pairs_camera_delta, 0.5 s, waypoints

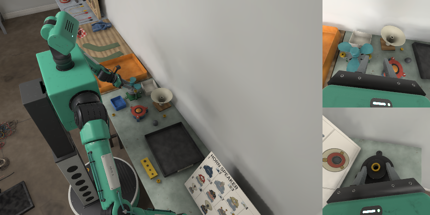R 220 713 1187, 61 77 18, -59 59 -54, 57. L -238 -163 1737, 71 27 65, 35 66 -66, 44. Base. Camera 2183, 0 -67 -75

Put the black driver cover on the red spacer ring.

R: position x=-8 y=-26 z=-12 rotation rx=+0.0 ry=-0.4 rz=-0.3 grip=-10 | L: position x=+0 y=+0 z=+0 | base forward=+0 left=+0 turn_left=+0.0
